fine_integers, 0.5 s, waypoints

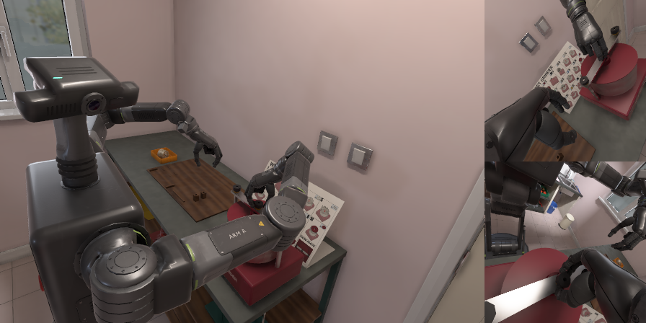R 500 19 286, 0 1 -100, -70 72 1, 28, tips 15 25 125, 24 68 126, 6 68 125, -10 40 66, -21 39 59. L 434 268 347, 0 0 -100, -89 46 0, 44, tips 15 -17 124, 24 -76 126, 6 -76 125, -10 -40 66, -21 -39 59. Base. Camera -46 -549 812, 56 71 -43, 80 -59 8
50009,1937,28578,-11807,29097,108,2777,1518,2486,12456,2398,6765,12595,592,6759,12520,-1016,3999,6595,-2109,3912,5923,43351,26813,34666,-16302,26834,-1,4393,1500,-1735,12431,2396,-7635,12558,586,-7621,12506,-981,-3992,6611,-2126,-3935,5935,0,0,0

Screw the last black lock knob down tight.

50023,1890,28591,-15653,27226,-78,913,1646,4606,11872,2297,5674,12273,601,5870,12262,-1016,3999,6295,-2109,3912,5623,43321,26793,34683,-16294,26832,-10,4394,1487,-1747,12431,2390,-7682,12551,588,-7626,12502,-984,-3981,6594,-2075,-3942,5758,-4,22,1
